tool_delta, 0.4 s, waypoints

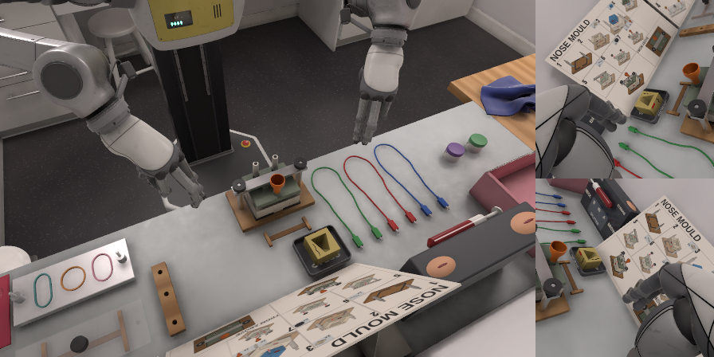R -171 513 362, 0 100 0, 86 0 -51, 104, tips 9 -10 133, 26 112 135, 7 112 135, -11 43 71. L 206 512 538, 0 100 0, 17 0 99, 104, tips 9 10 133, 25 -112 135, 7 -112 135, -11 -44 71. Base. Camera 716, 1 81 59, 100 -1 0

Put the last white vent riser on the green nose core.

R498499500500500500500t499500500i500501500m500501500r500500499 L500500500t500500500i500501500m500500500r500500499 B500500500
